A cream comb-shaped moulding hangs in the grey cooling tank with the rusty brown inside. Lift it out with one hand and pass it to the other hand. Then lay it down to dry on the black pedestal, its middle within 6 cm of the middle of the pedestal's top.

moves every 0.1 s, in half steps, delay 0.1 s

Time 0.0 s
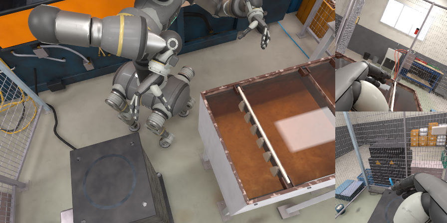C561 R480649327519568429403500475081t513490603i518589604m503590605r489590602l476588586e421597364 L572677421441532425427518565081t513510603i518411604m503411605r489410602l476412586e554717526

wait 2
Li501500500r500509501l500502501
Lm501500500r500536496l502520506
Li502500500m502500500r502554473l505545497
Lr502543457l506551473
Lr502520462l503532461
Ll501510471
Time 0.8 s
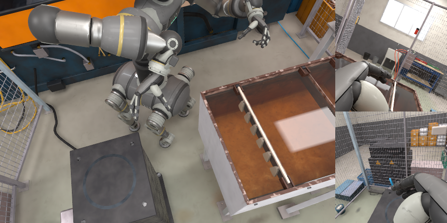C561 R480649327519568429403500475081t513490603i518589604m503590605r489590602l476588586e421597364 L572677421441532425427518565081t513510603i520411604m505411605r491464577l481458582e554717526

Lr500500495l501500488
Li500501501r500499496l501499495
R517512492502504493500t500503501i500497501m500496500r500496500l500497501 L505506493504494502500t500497501i500506501m500504500
R545530481504512483500t500507501i500493501m500493500r500493500l500495503 L509512481511486500500t500493501i500510501m500507500l500500498
R569548469505520473500t500510501i500490501m500490500r500490500l500493504 L514520468518480502500t500490501i500511500m500510500
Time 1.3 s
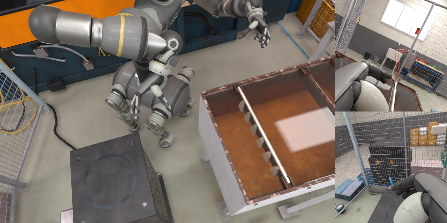C561 R481650327519568429403502476081t513490603i518588604m503589605r489589602l476587586e423597363 L572678420443532425425517564081t513510603i520414605m505411605r491466556l482467551e554717525

R582554463506526465500t500511500i500490500m500489500r500490500l500494503 L519526458521474502500t500489500m500511500
R584550464509530459500t500506500i500496500m500498500r500494500l501495502 L515528448525468501500t500489500i500506499m500511500
R578544467510532458500t500509500i500496500m500497500r500495500l501495502 L513530437530462500500t500494500m500505500
R568536470510532458500t500502500i500499500m500498500r500499500l500496502 L510530425533460497500t500495500i500505500m500505500
R561528474512532457500t500502500i500496500m500495500r500497500l500497501 L506530418531458496500t500494500i500502500m500502500
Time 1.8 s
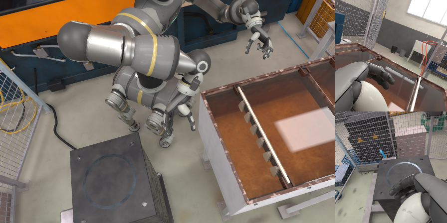C561 R502663317523566428406534501061t513504605i518576606m503578605r490576602l477578591e443600350 L577685408463549421411504545055t513495604i520427605m505427605r492466556l482467550e560717512

R555522477513534458500t500507500m500498500 L500530411530458494500t501484499i500506500m500507499r500500498l500500498
R548516481515534460500t501518499i500492500m500496500 L493530403530458494500t500499500i500501500m500501500r501500500l500500499
R543512482516534461500t500501500i500499500m500499500 L487530400527460494500r500500501l501500500e504472371
R537510485517534463500t500493500i500501500m500499500 L483528404522462494500m500499500r500500501l500500501e503462388
R535506487519536464500 L487528414516466494500e489468399
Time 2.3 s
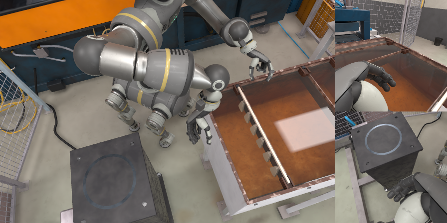C561 R516669311525565428431564535043t513516604i518570606m503573605r490574602l477575592e450606344 L577694383494571430400500509045t513488604i520431605m505430605r492466555l482467549e562715477

R532504490523536466500 L488528424511470498500e474480410
R529502490524536467500 L492530435508474500500e472484425
R526498493523536468500 L494530443504478502500e487474444
R523498495524536467500 L499528455501482504500e500468462
R523498495525536469500 L503524465500486506500e504472472
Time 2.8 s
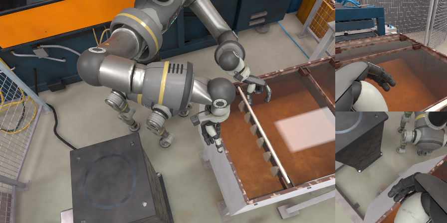C561 R525670308522572434472570566054t513506605i518572606m503573605r490574602l477575592e450612340 L575703363514578438402503482048t513491604i520431605m505431605r492466556l482467550e557708455

R520500495528536471500 L501518477498492504500e504482483
R520498498529534473500 L500508492499496501500
R517496498531534472500
R514496498532534473500
R514498498534534475500
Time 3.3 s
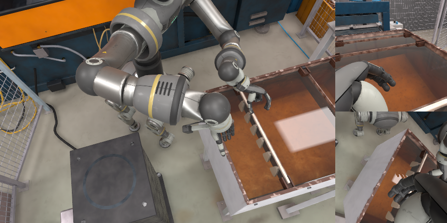C561 R530669308524581447515551585054t513506605i518572606m503573605r490574602l477575592e447618337 L575706358516578439403500474048t513491604i520431605m505431605r492466556l482467550e558704451

R516498499534534475500 L501502499
R514498501534532475500
R511498500534528477500
R511498500531524480500
R508500500526520484500
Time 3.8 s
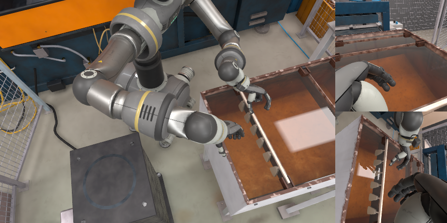C561 R534669309530589466550515585054t513506605i518572606m503573605r490574602l477575592e442626334 L575706358516578439403500474048t513491604i520431605m505431605r492466556l482467550e558704451

R504500502517514489500
hold
R501500501501500499500
hold
Lt500499500
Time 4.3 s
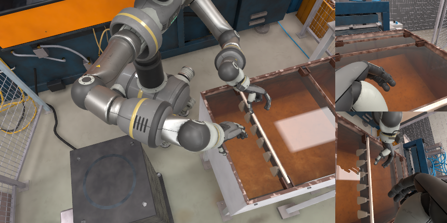C561 R536669309535590475559500581054t513506605i518572606m503573605r490574602l477575592e440629333 L575706358516578439403500474048t513491604i520431605m505431605r492466556l482467550e558704451

L500508500503500500500t500495500i500504500m500504500e506496500
L500520497506500500500t500494500i500505500m500505500e513488502
L502534493507500502500i500505500e514484501
L502544493507500502500t500496500i500505500m500504500e513484499
L500544494507500502500t500496500i500505500m500504500e510486499
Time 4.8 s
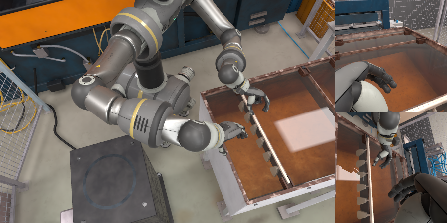C561 R536669309535590475559500581054t513506605i518572606m503573605r490574602l477575592e440629333 L575711357516580442403500474038t513486605i520435605m505435605r492466556l482467550e560702451

L500542494507500502500t500496500i500505500m500504500e510486499
L500534497506500503500t500496500i500505500m500504500e509486498
L501526499504500502500t500496500i500505500m500504500e507490499
L500518500t500496500i500505500m500504500e507492499
L500510500t500496500i500505500m500504500e507492499
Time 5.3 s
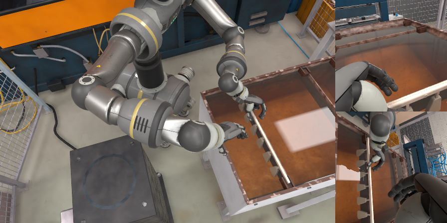C561 R536669309535590475559500581054t513506605i518572606m503573605r490574602l477575592e440629333 L575721356515583446403500474026t513481605i520443605m505441605r492466556l482467550e562698451

L501504499t500495500i500505500m500504500e506492500
L500502500t500495500i500505500m500504500
Lt500495500i500505500m500504500
Lt500495500i500505500m500499500
Lt499495500i500506500m500499500
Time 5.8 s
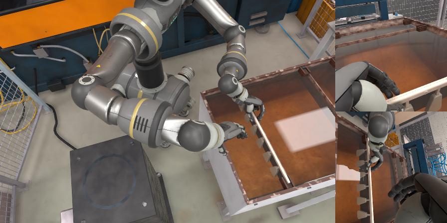C561 R536669309535590475559500581054t513506605i518572606m503573605r490574602l477575592e440629333 L575722356515583446403500474013t513474605i520450606m505446605r492466556l482467550e563697451

Lt499498500
Lt501488496i499506497m500507498r500500499l500500499
Lt502479491i497510495m500511496r500500497l501500498
Lt502481492m500509497
Lt502481491i497513494m499509496l501499498
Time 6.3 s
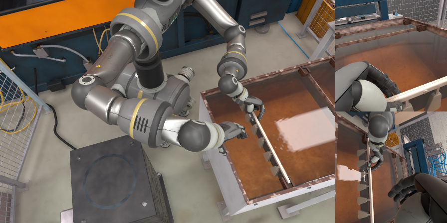C561 R536669309535590475559500581054t513506605i518572606m503573605r490574602l477575592e440629333 L576722356515583446403501474007t513470604i520452606m506447605r492466554l482467549e563697451

R499500499 Lt503477489i498514493m499511495r500500498l501500498
L499494499t504474487i498516492m499513494r500500498l500500498
L497484500497500500500t504473486i497516492r500500498l500500498e508486500
L499470499494500500500i495516493r500500498l500500498e516474499
L499462499493500498500m499508496r500500498e518472499
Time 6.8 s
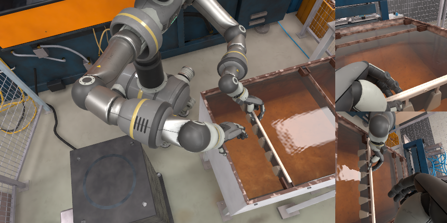C561 R536669309535590475559500581054t513506605i518572606m503573605r490574602l477575592e440629333 L575721356515583446403500474004t515470604i525453605m506452603r492467551l483467546e564696451

L500456500494500497500m499506497r500500498l500499498
L501446501494500500500
L500432500492500500500
L497424500492500500500t502472486i492516492r500499499l500499499e513470496
R506502500506502497500 L496416498491500502500e512464492
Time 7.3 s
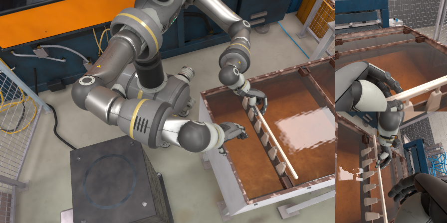C561 R536669309535590475559500581054t513506605i518572606m503573605r490574602l477575592e439629333 L575708356516579441404499474004t515470604i525454605m505452603r492467549l482466544e567690450

R514506498513504491500 L495412494491502505500e510458488
R519508497519508485500 L486410485490502512500e515438484
R520508495523510484500 L480412478488500519500r499499499e515418481
R521506497525510483500 L473428471488500525500e508420479
R520506498526510481500 L469448466489502532500e498436480
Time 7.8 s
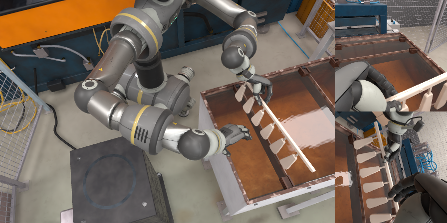C561 R540670309542590485562483576054t513506605i518572606m503573605r490574602l477575592e441633332 L572684353508575434404488475004t512469604i515452605m505453602r492465548l482465543e571675446

R519508497528510483500 L468470462490502534500e492456480
R516508496528510483500 L466484460490502531500e490470480
R513508499528512483500 L468496465492502529500e488480481
R508504500528512483500 L469502466492500529500e488484484
R504502502526512484500 L469504466492500527500e488486487
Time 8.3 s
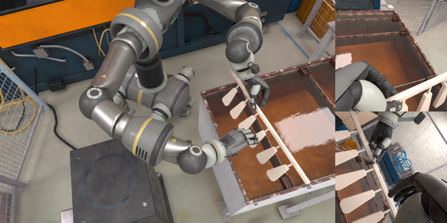C561 R545672309556583503564455562054t513506605i518572606m503573605r490574602l477575592e441639330 L562677343486568428411459478004t512469604i515452605m505453602r491465547l482465543e569663440

R501504501528512486500 L469510469492502524500e488490487
R496504504529512487500 L473512471493502520500e491490490
R490502507527512488500 L476512473495502518500e492488488
R486502508524514491500 L477512475495500518500e492488491
R485500511522512494500 L480512478495500515500e493488493
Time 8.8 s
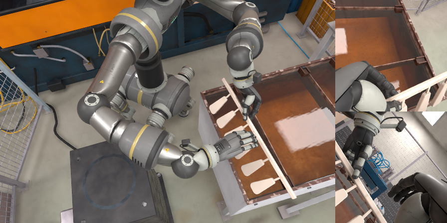C561 R545673310567573516563433540054t513506605i518572606m503573605r490574602l477575592e436646330 L554679334472560425422440482004t512469604i515452605m505453602r491465547l482465543e566660437

R488500514520510495500 L482510484495502513500e495490494
R495506513517508498500 L486510485497502511500t503473486i501519491m500505498r500499500e495496494
R498506510513506499500 L491506490497500508500e495498494
R498504504506502500500 L496502496
hold
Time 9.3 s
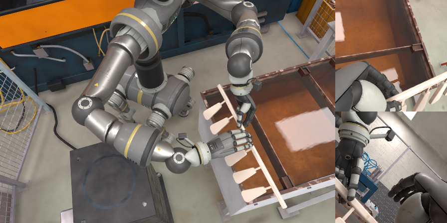C561 R543673313571567521563426522054t513506605i518572606m503573605r490574602l477575592e430650332 L549682329465554423430431484004t511470604i517452605m505453602r491464547l482465543e564658435

R501500501 Li499517492
hold
hold
hold
hold
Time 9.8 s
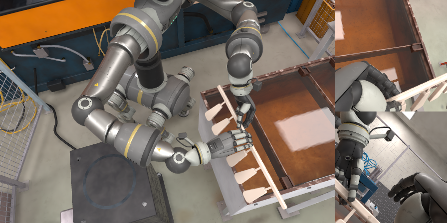C561 R543673313571567522563426521054t513506605i518572606m503573605r490574602l477575592e430650332 L549682329465553423430430484004t511470604i518453605m505453602r491464547l482465543e564658435

hold
hold
hold
R510508502506500497500t500503500i500497500m500496500r500497500l500496500
R518518505510498493500t500505500i500496500m500495500r500495500l500494500
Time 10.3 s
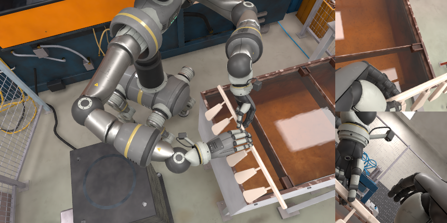C561 R543673313571567522563426521054t513506605i518572606m503573605r490574602l477575592e430650332 L549682329465553423430431484004t511470604i518453605m505453602r491464547l482465543e564658435

R524524505510498493500i500496500m500495500r500495500
R527524505510498493500t500504500i500496500m500495500r500495500l500495500
R527522508510498493500t500504500i500495500m500495500r500495500l500495500
R524522508507498496500t500504500i500495500m500495500r500495500l500495500
R517516506503500497500t500504500i500495500m500495500r500495500l500495500 Lt505473486m499504499
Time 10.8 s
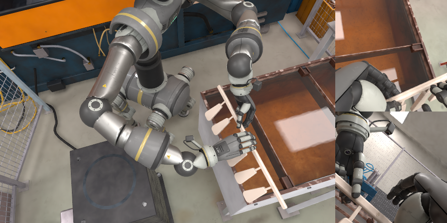C561 R549679315574560529558420515042t513512605i518566606m503566605r490566602l477566592e438650330 L549682329465553423430431484004t511470604i518453605m505453602r491464547l482465543e564658435

R511510506501500499500t500504500i500494500m500495500r500495500l500495500
R507506505t500504500i500494500m500495500r500495500l500495500
R504504502t500505500i500494500m500495500r500495500l500495500
Rt500505500i500494500m500495500r500495500l500495500
Rt500505500i500494500m500495500r500495500l500495500
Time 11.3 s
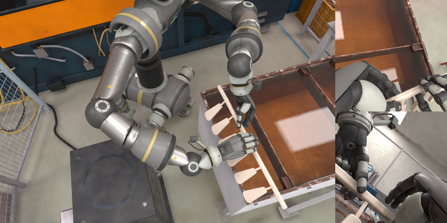C561 R552682316575559531558419514027t513518605i518557606m503558605r490559602l477559592e441650329 L549682329465553423430431484005t512470604i518453605m504452603r491464547l482465543e564658435

Rt499505500i500494500m500495500r500495500l500495500
Rt499505500i500494500m500495500r500495500l500495500
Rt500505500i500494500m500495500r500495500l500495500
Rt500506500i500493500m500495500r500495500l500495500
Rt500501500i500498499m500494500r500495500l500495500
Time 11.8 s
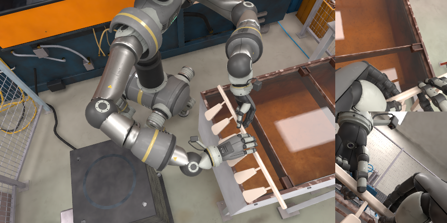C561 R553682316575559531558419514013t512525605i518549606m504550606r490551602l476551592e441650329 L549682329465553423430431484005t512470604i518453605m504452603r491464547l482465543e564658435

Rt501507498i500494498m500498499r500493500l500494500
Rt502520493i499488495m500496497
Rt503531486i499484493m500494496r500496498 L500498500
Rt504533484i498482492m500493496r501494497
Ri498481491m501492496r501493497l501499500 Li498518491m500504499
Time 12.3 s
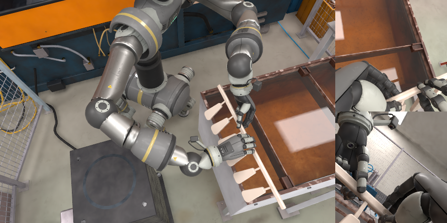C561 R552682316575559531558419514009t513526605i519547606m503547605r489547603l476543592e441650329 L549682329465553423430430484005t512470604i518453605m504452603r491464547l482465543e563658435

Rr501494497 Lt503479491i499514494m500503500
Rt503532485 L499500499t501492498i500505499m500501500
R497500500 Lt499500500i499500500m500499500e503490500
L497500500t500500499i498499500
Lt500500499
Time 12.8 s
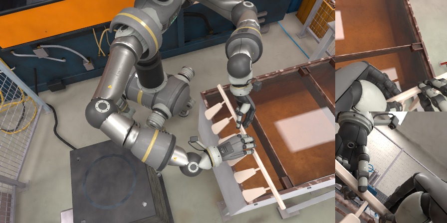C561 R552682316575559531558419514008t512526605i516547606m504547605r489546603l477542592e441650329 L549682329465553423430430484007t512472605i519452606m504452603r491464547l482465543e564657435

Li500499500m500499500
Lt500502500i500497500m500497500
R500498500 Lt500507500i500491500m500491501r500500501l500501502
L501498501t501511500i501488499m500488501r500503503l500501503
Rm500493497r501495498 L510486505501500499500t501511501i501488500m500486502r500502505l501502503e504480504
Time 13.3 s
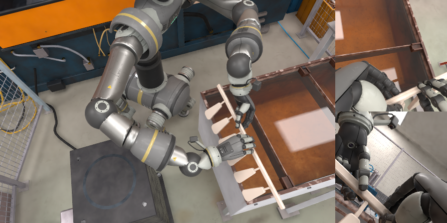C561 R552682316575559531557419514008t512526605i516547606m504547605r489546602l477542592e441650329 L549682329465553423430430484015t512475604i518448606m505448603r491464547l482465543e564656435

L519474509t501511500i501489500m501487501r500501503l500501504e509460510
R489498500 L529464520502500493500t500510500i501490500m501487501r500500502e516444521
R476498498500502500500 L533458533503502489500t500508500i501492500r500500502l500500503e520436531
R463498496500506500500 L536456545506502483500m500496500e524442538
R452498495500506503500 L536460557508502479500r500500502
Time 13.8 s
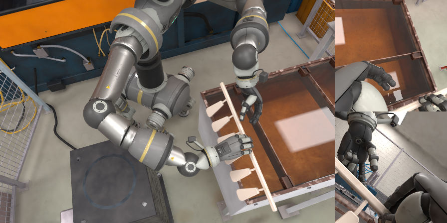C561 R550682316575558530557419514008t513526605i516547606m504547605r489545602l477542592e439651329 L555675333467556424427434483050t512491604i520430605m505427605r492466552l482467548e567645439

R441498492498506504500 L534468561508502476500m500502500r500500502l500500501
R432498491498508504500 L530474559510502475500
R418500491498508504500 L523480558509500478500m500501500
R408500489498508504500e416548542 L519484550508500479500
R404502487498510504500e421550550 L518488543508502482500
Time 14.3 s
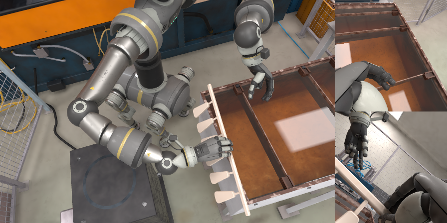C561 R533682314576561524560421510008t513526605i516547606m504546605r489545602l477542592e420659336 L564666349479567429414453480053t512493605i520428605m505428605r492466555l482467550e574636451

R400506486497512506500e424542553 L514490539506502483500
R399506487497510506500t501532485m500495498 L510492532505502487500
R399508487498510507500 L509494524505500490500
R400510486498510507500
R399512487498510507500 L501500504
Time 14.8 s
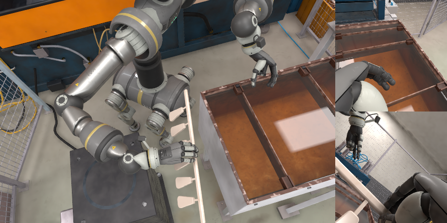C561 R506683310575565515565424506008t513526605i516547606m504547605r489545602l477542592e401669351 L568664359488573433408466479053t512493605i520428605m505428605r492466555l482467550e577631458

R399514487498510507500
R400516486498510510500
R402518484497510511500
R403522486498510513500
R403526486499510514500e477508540
